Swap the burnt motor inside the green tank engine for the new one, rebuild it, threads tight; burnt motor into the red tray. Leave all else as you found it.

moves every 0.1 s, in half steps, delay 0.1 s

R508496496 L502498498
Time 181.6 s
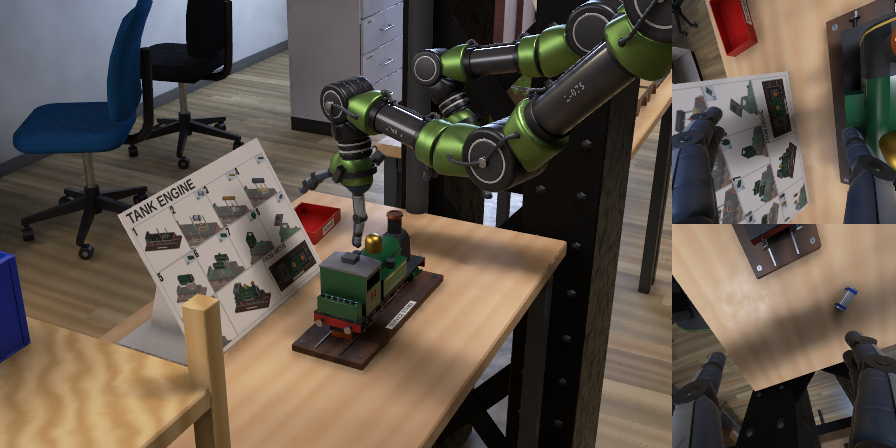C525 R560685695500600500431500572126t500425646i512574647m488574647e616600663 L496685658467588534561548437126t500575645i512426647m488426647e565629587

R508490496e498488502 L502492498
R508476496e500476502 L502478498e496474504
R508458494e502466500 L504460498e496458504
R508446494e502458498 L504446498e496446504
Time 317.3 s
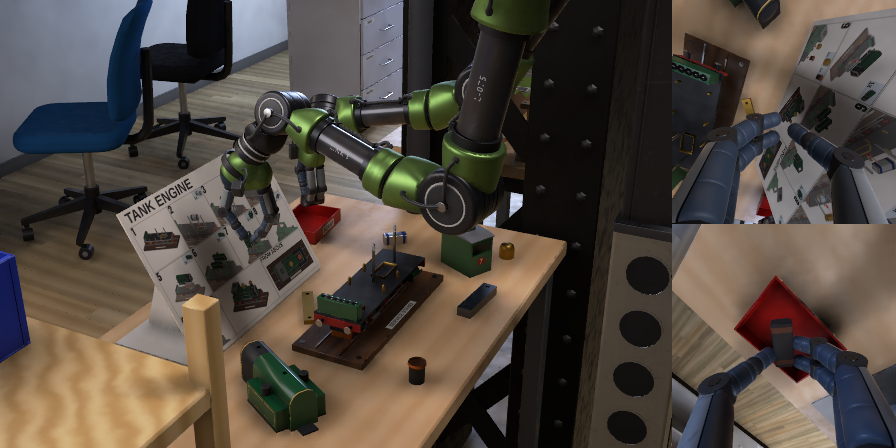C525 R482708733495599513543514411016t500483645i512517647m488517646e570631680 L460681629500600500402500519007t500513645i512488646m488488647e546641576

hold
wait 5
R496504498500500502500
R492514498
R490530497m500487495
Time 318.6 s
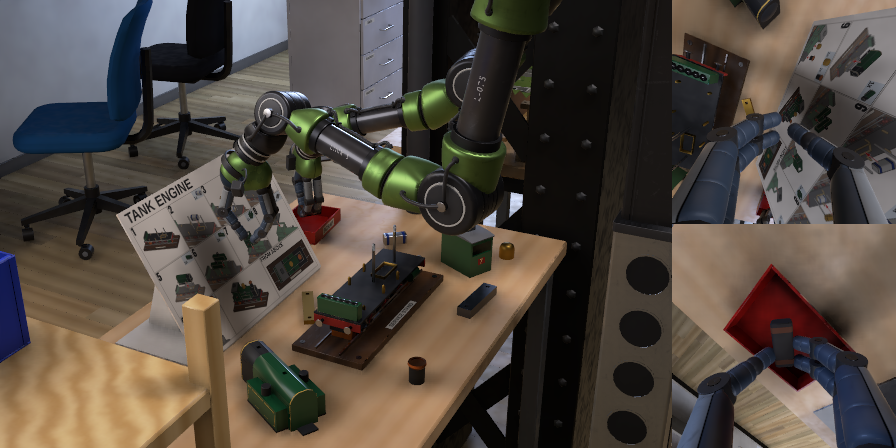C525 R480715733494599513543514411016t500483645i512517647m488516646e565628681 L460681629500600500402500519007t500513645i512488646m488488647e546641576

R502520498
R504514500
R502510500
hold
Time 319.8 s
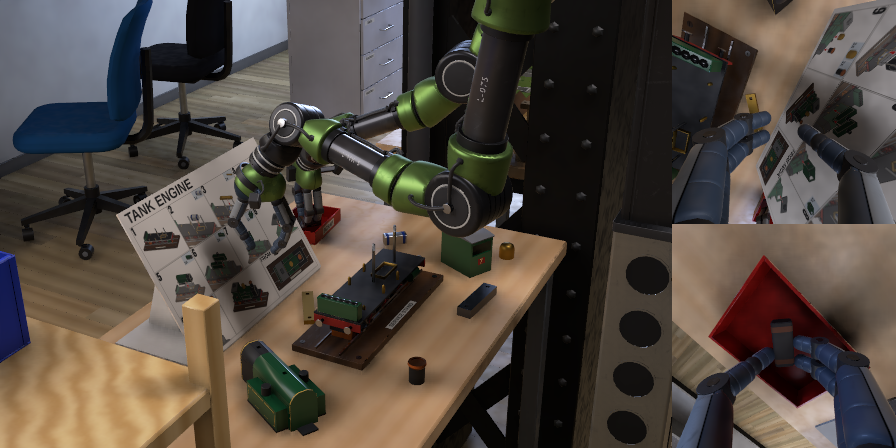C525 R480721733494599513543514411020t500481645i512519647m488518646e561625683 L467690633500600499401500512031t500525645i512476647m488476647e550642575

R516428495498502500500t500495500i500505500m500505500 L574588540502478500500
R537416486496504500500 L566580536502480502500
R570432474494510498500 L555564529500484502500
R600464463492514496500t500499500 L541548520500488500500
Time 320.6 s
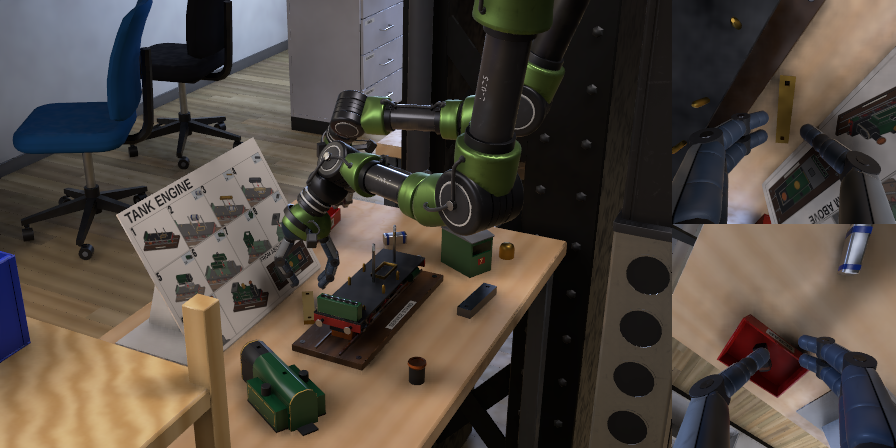C525 R500707725496600508533509406031t500475645i512524647m488524646e588639673 L485712643500600500400500493035t500526645i512475647m488475647e553642576

R620518456490518495500
R610516460490518497500
R590512467492514498500
R565510475494510498500
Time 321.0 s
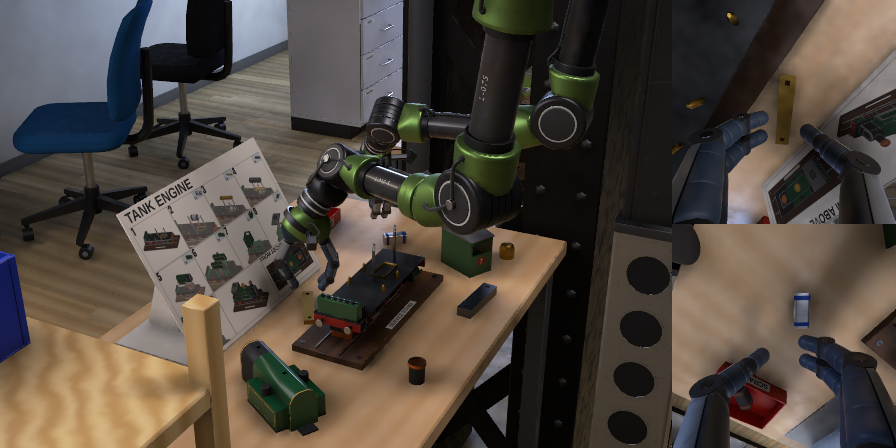C525 R521710718499600502523502403031t500475645i512524647m488524646e605642666 L485713643500600500400500493035t500526645i512475647m488475647e553642576

R537510486
R516512493
R504510498
R502506498
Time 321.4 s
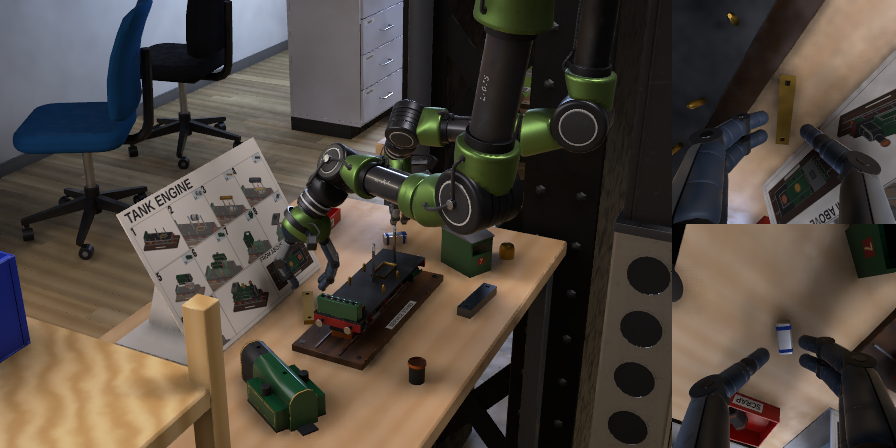C525 R529712714500600500519500402031t500475645i512524647m488524646e612643663 L485713643500600500400500493035t500526645i512475647m488475647e553642576

hold
R502500498
hold
hold
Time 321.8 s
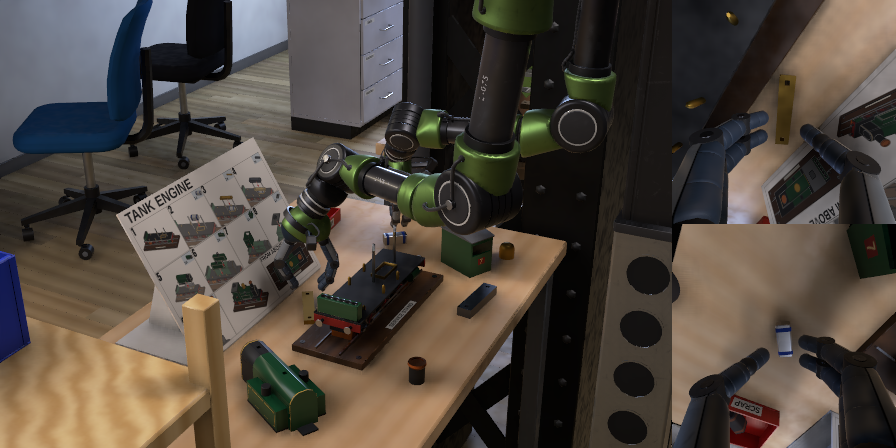C525 R530713714500600500519500402031t500475645i512524647m488524646e612643663 L485713643500600500400500493035t500526645i512475647m488475647e553642576

hold
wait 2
L502510498
L502524498500498500500
L500538498
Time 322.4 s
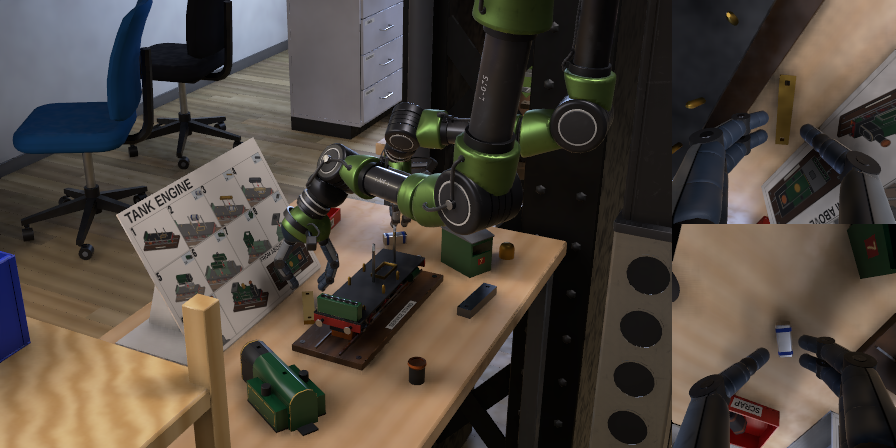C525 R530713714500600500519500402031t500475645i512524647m488524646e611643664 L485714643500600500400500493035t500526645i512475647m488475647e553642576

L500544500
L500540500
L502530500
L502520500502500502500
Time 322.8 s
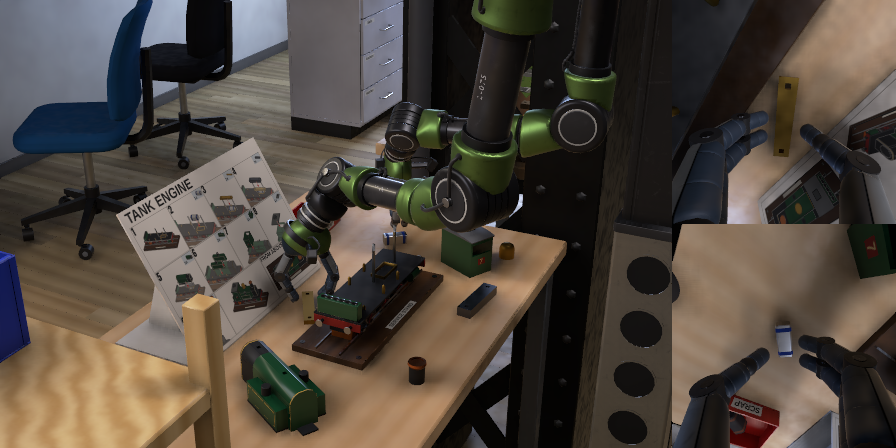C525 R530713714500600500519500402031t500475645i512524647m488524646e611643664 L484721643500600499400500492035t500526645i512475647m488475647e551641578

L502514498
hold
hold
L500500498
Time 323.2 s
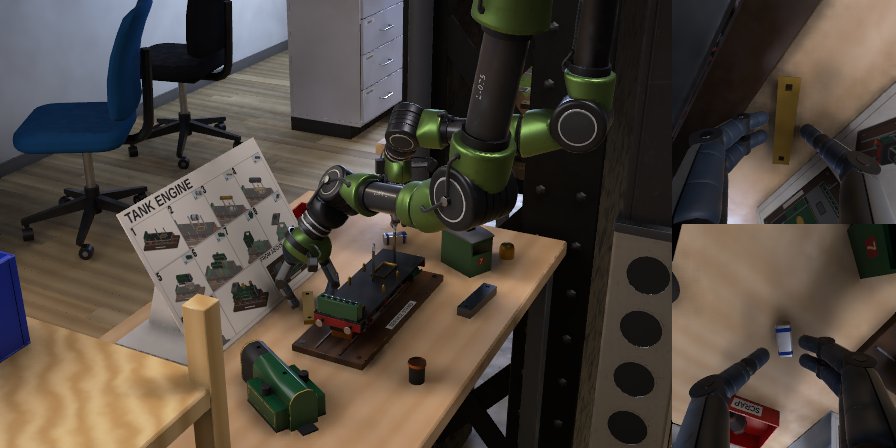C525 R530713714500600500519500402031t500475645i512524647m488524646e611643664 L485724643500600500400500492035t500526645i512475647m488475647e551641578

hold
hold
R498506498502502500500t500498500i500502500m500502500 L502500498t500496500i500504500m500504500
R496516496 Lt500489500i500512500m500512500
R496528494t500498500 L502502498t500489500i500512500m500512500
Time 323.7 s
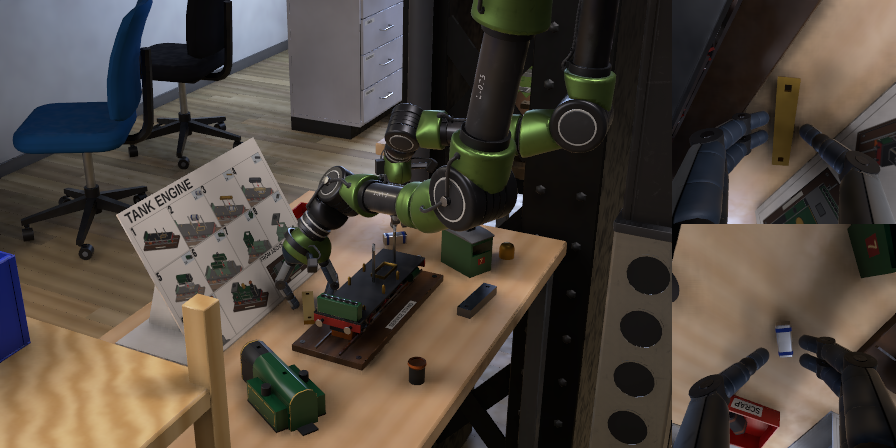C525 R529713714500600500518500402033t500474645i512525647m488525646e611643664 L484724643500600500400500492031t500524645i512477647m488477647e551641578

R498538496500502500500 Lt500491500i500508500m500508500
R500536498 L500502500t500497499i500502499m500502499
R500530500 Lt500493496i500506497m500505497
R502520500 L502504498t500488495i500509496m500509496
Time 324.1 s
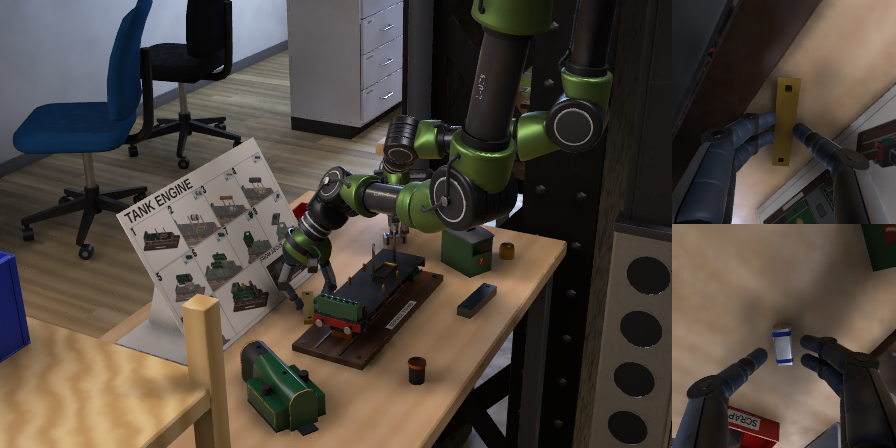C525 R529719714500600500517500402035t500473645i512526647m488526647e610643664 L484725643500600500400500492018t500518646i512483647m488483647e551641578

R500514498 Lt500489495
R500508498 L502494498t500489496i500510497m500510497
L502480498
L496454496500502500500
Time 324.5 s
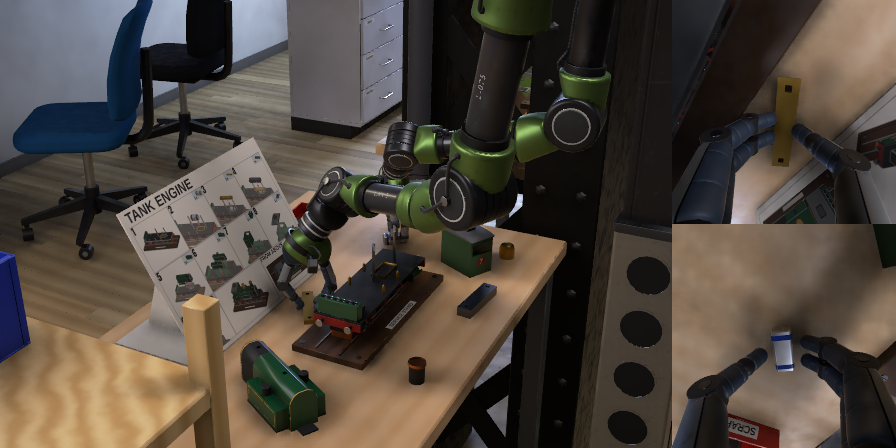C525 R529722714500600500517500402035t500473645i512526647m488526647e609643665 L484724643499600500400500492015t500516644i512484646m488484646e551641578

L490430491500504500500
L473408485500508500500t500491497i500507498m500507498
L459400474500514500500
L446398465500518500500t500490496
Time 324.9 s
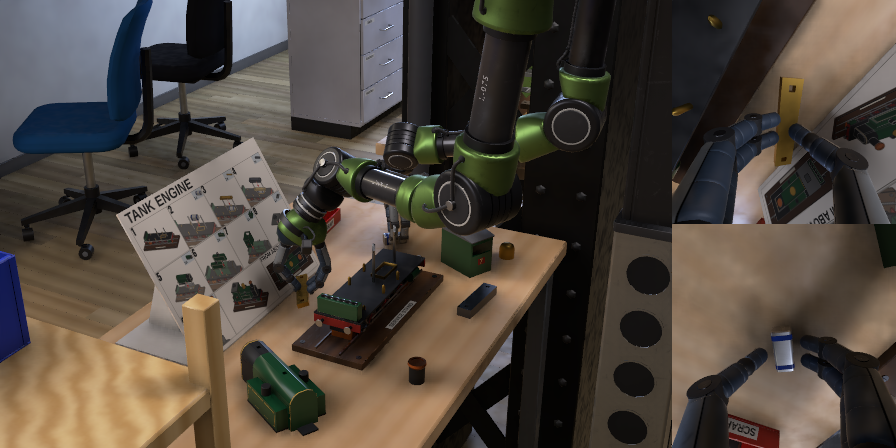C525 R529722714500600500517500402035t500473645i512526647m488526647e609643665 L482712641500600500400500495009t500514644i512488646m488488645e552642576

L440398461500520500500
L436402459498520500500
R502498500 L434404458498520500500
L438414461498520500500
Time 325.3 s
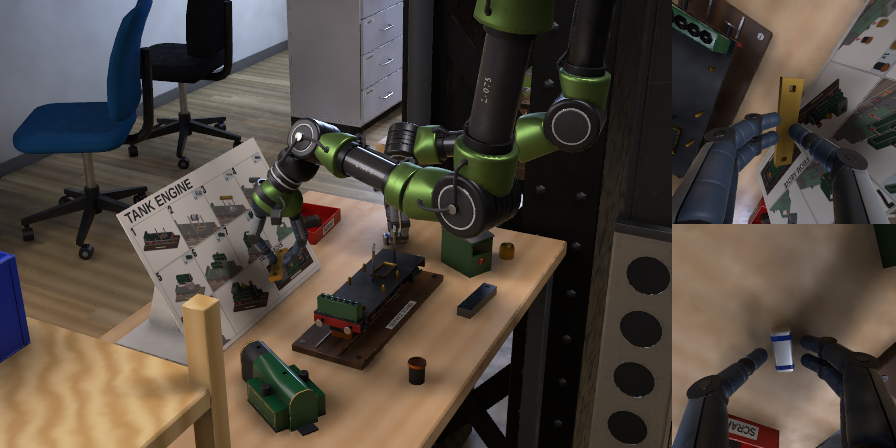C525 R529722714500600500517500402035t500473645i512526647m488526647e609643665 L471695635500600500400500507009t500514644i512488646m488488645e552642574

L448424465500518500500
L461442474500514500500
L473458481500510500500
L487476489
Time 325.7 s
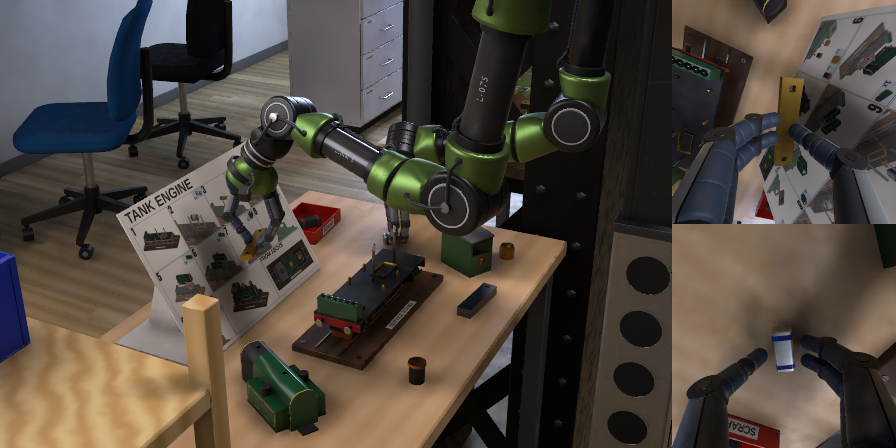C525 R529722714500600500517500402035t500473645i512526647m488526647e609643665 L462683629500600500402500517009t500514644i512488646m488488645e548641575

hold
L500496498500500502500
hold
hold
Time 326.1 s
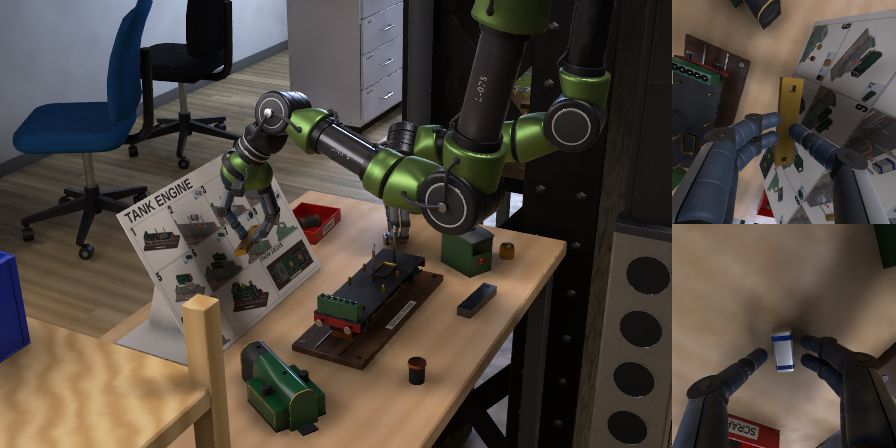C525 R529722714500600500517500402035t500473645i512526647m488526647e609643665 L460681628500600500402500519009t500514644i512488646m488488645e547641576

R502500498t500504500i500495500m500496500
Rt500512500i500487500m500488500
R502502498
Rt500506500i500496500m500495500
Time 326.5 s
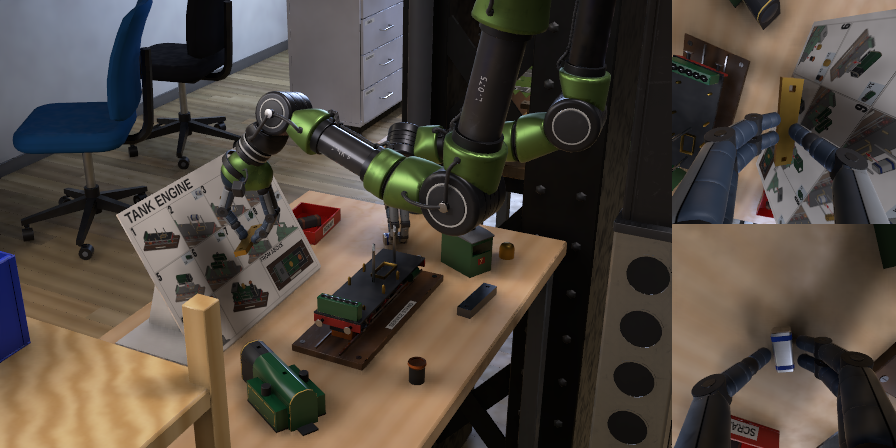C525 R529722714500600500517500402022t500480646i512519647m488519647e609643665 L460681628500600500402500519009t500514644i512488646m488488645e547641575

R502502500t500504498i500497498m500498499
R502504500t500510495i500492496m500493497 Lt500489496
Rt500515493i500488495m500489495
hold
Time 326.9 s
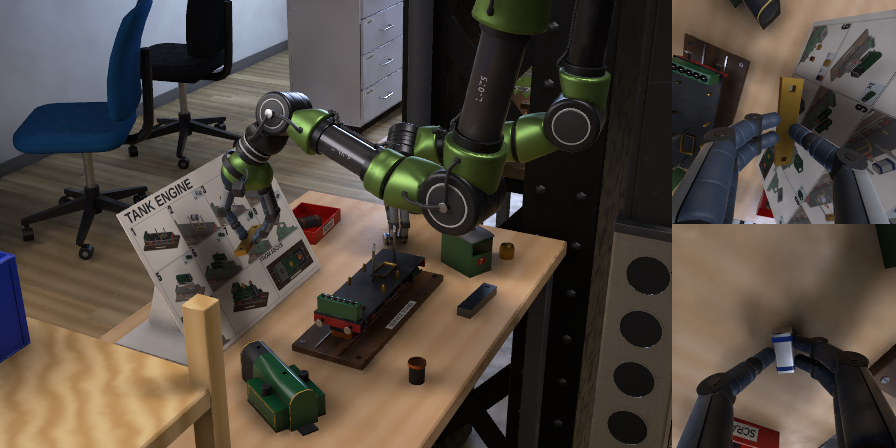C525 R529723714500600500517500402017t500483645i512517646m488517646e609643665 L460681628500600500402500519009t500514644i512488646m488488646e547641575

R502492498i500488496m500488496
R498478496500496500500
R487456485500486500500
R473438473500470500500
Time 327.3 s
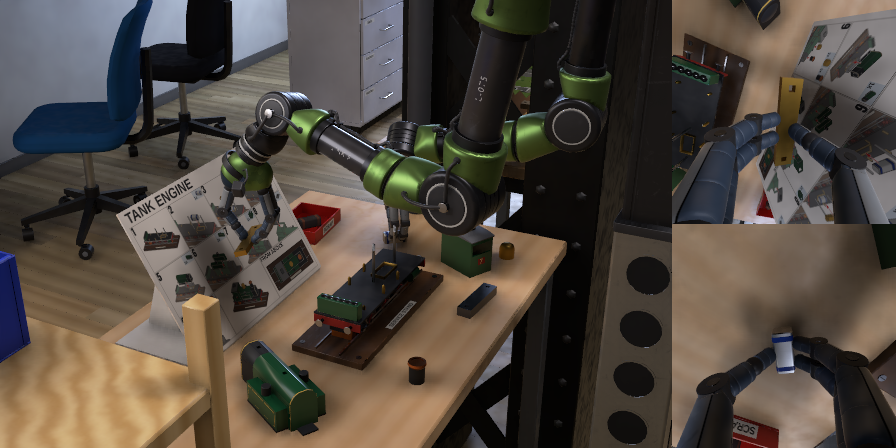C525 R528721714500600500519500402016t500483644i512517646m488517646e609643664 L460681629500600500402500519009t500513644i512488646m488488646e547641575

R456430454500450500500
R441430437500434502500
R432436428500424502500
R428442426500420500500
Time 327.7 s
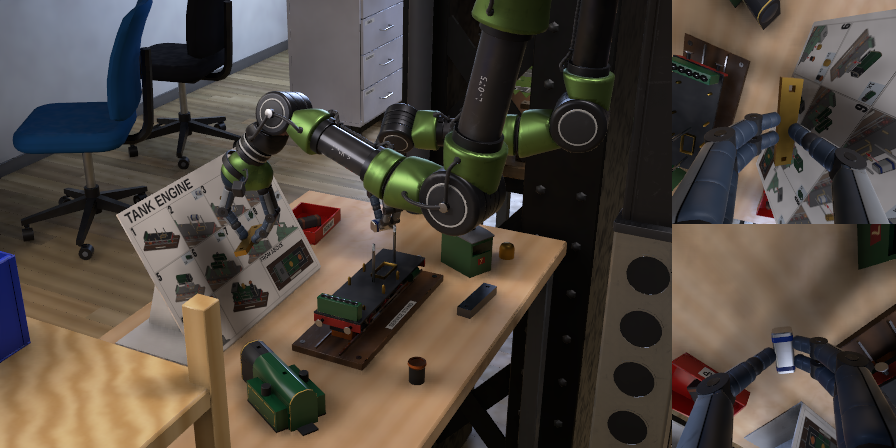C525 R520709705500600500547500412016t500483644i512517646m488517646e611643664 L460681628500600500402500519009t500513644i512488646m488488646e547641575

R432448430500424500500
R439454439500434500500
R455466452498448502500
R470476466498464502500
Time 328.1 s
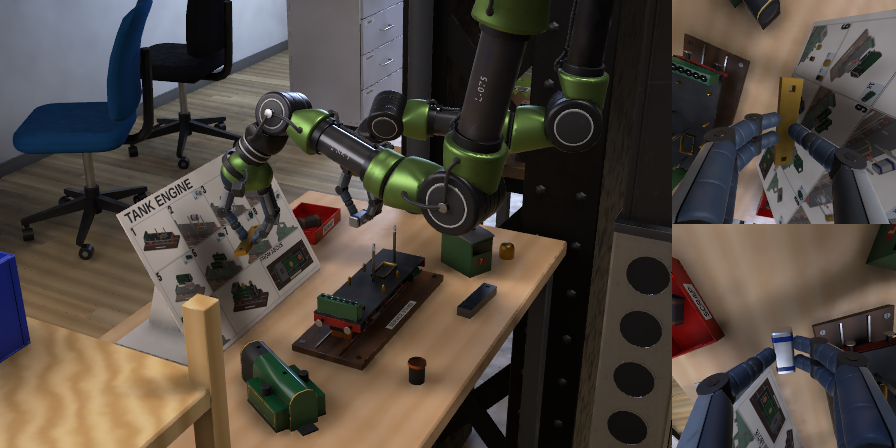C525 R509701694500600501580500440016t500483644i512517646m488517646e608642664 L460681628500600500402500519009t500513644i512488646m488488646e547641575

R485486481498480502500 Lt500489495
hold
R500496498
hold
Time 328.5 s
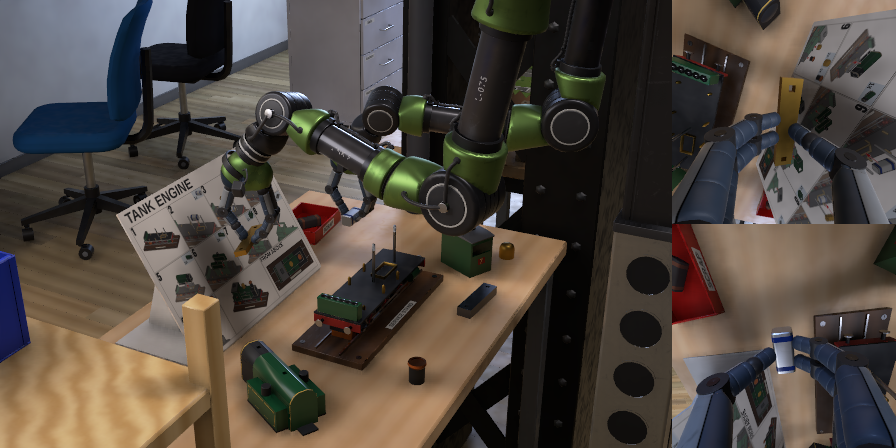C525 R505699690500600500587500451016t500483644i512517646m488517646e606642664 L460681628500600500402500519009t500513644i512488646m488488646e547641575

hold
hold
hold
R502500500
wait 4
B493500500
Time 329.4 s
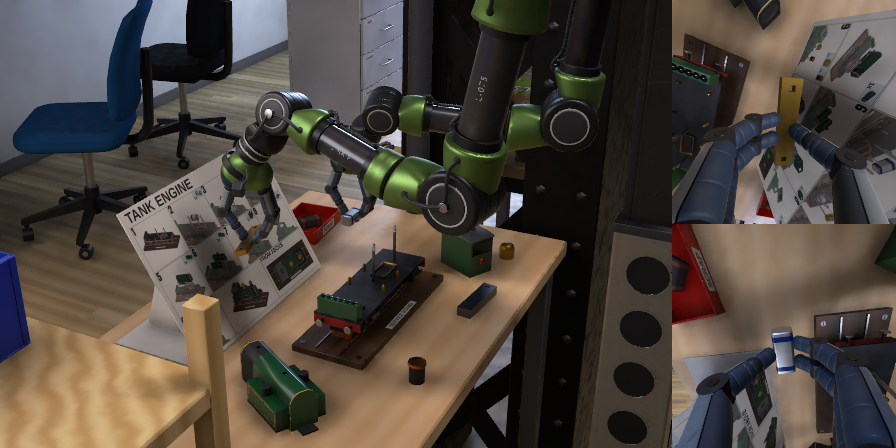C525 R505699691500600500587500451016t500483644i512517646m488517646e606642664 L460681628500600500402500519009t500513644i512488646m488488646e547641575

B481501500
B467502500
B455502500
B445502500
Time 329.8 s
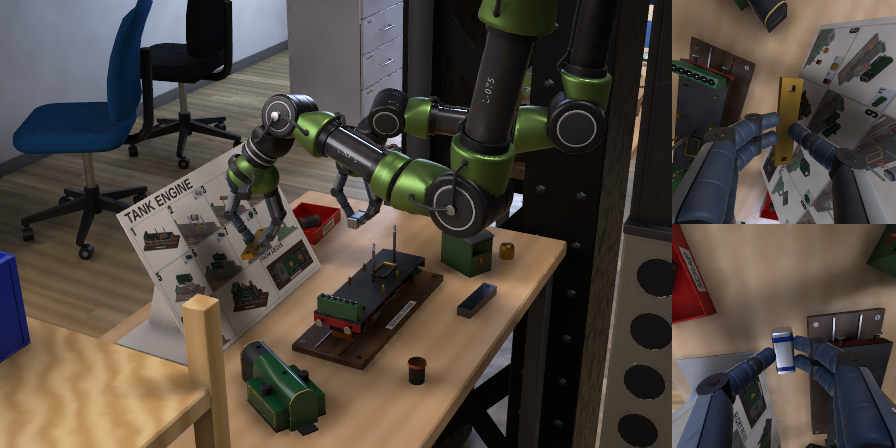C525 R510700688500600500587500451016t500483644i512517646m488517646e612642661 L465682626500600499402500519009t500513644i512488646m488488646e553641571

Lt500488494m500506498 B439503500
B437503499
B437503499
B441503500
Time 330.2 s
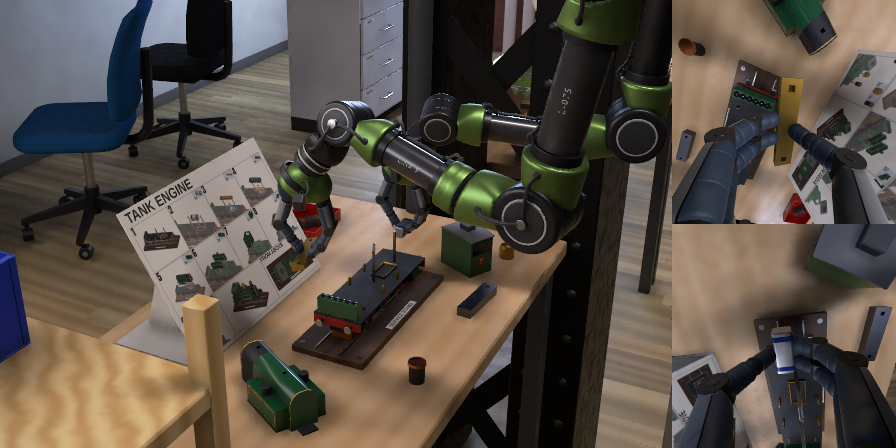C525 R534698674499600500587501451016t500483644i512517646m488517646e634642648 L489680612499600500402499519009t500513644i512487646m488487646e575641559

B448503500
B457502500
B469501500
B482500500
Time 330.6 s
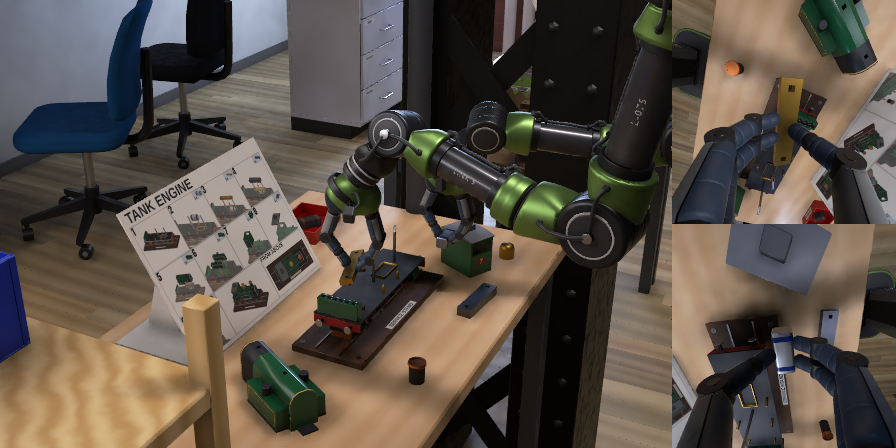C525 R553699662499600500587501451016t500483644i512517646m488517646e652642636 L508681600500600500402500519009t500513644i512487646m488487646e593641548

hold
Rt500512495i500487495m500487495
hold
R500500500
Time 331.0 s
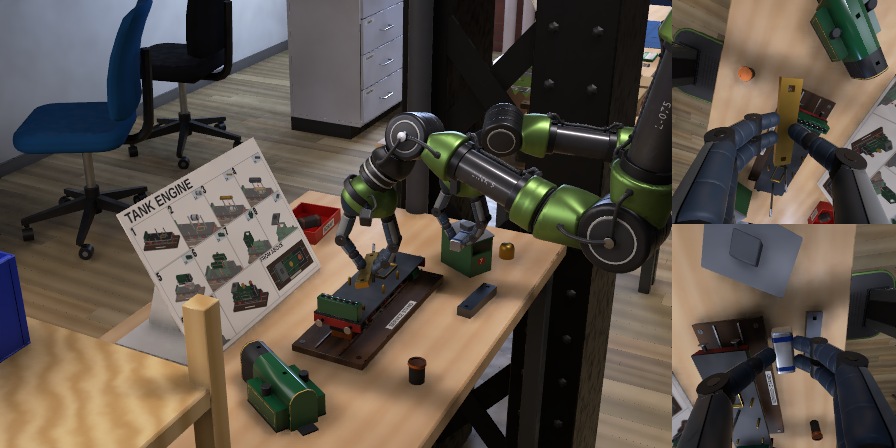C525 R557699660499600500587501451016t500483644i512517646m488517646e657642634 L512681598499600500402499519009t500513644i512487646m488487646e597641545

hold
hold
hold
hold
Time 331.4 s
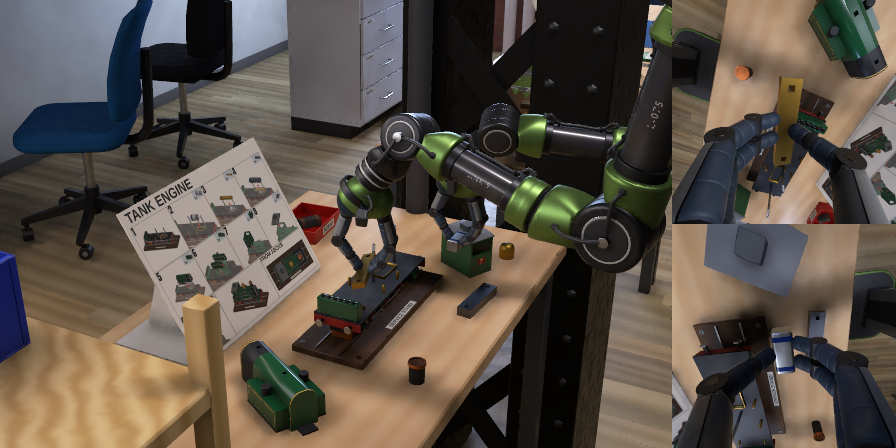C525 R556699660499600500587500451016t500483644i512516646m488517646e657642634 L511681598500600500402500519009t500513644i512487646m488487646e598641545

hold
hold
hold
hold
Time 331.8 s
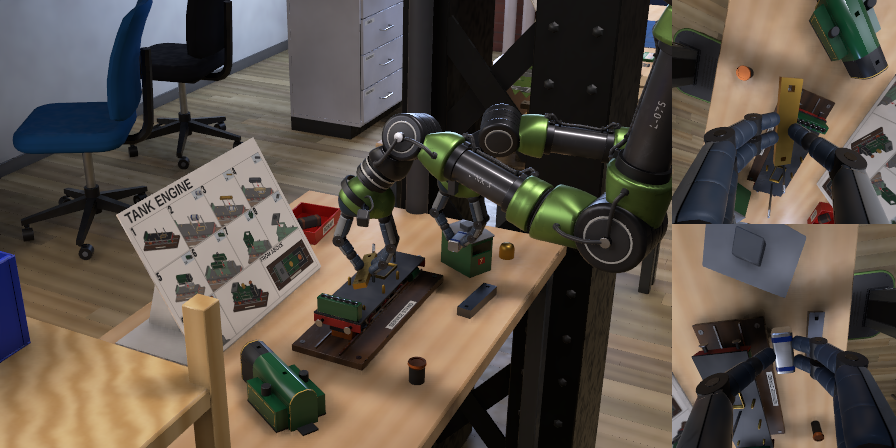C525 R556699660500600500587500451016t500483644i512516646m488517646e657642634 L511681598500600500402500519009t500513644i512487646m488487646e597641545

R494480496
R480460491
R459430486
R443410483
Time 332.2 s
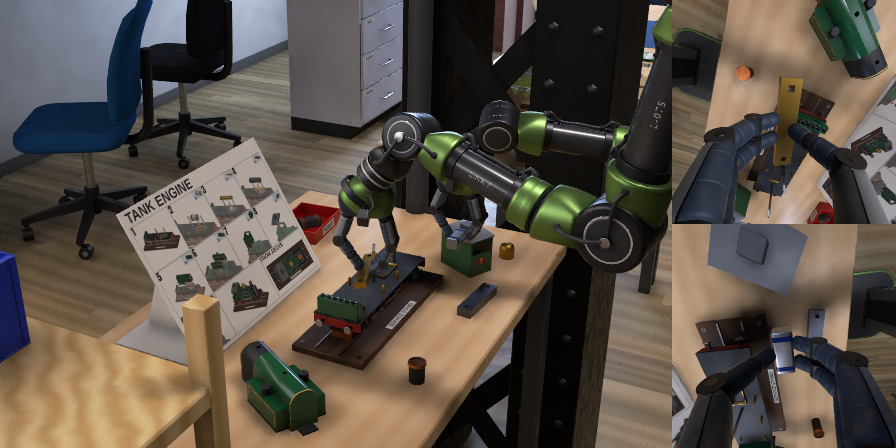C525 R555696660499600500587501451016t500483644i512516646m488517646e655642634 L511681598500600500402500519009t500513644i512487646m488487646e597641545

R433392478500498500500
R431386478
R431384476
R427388476
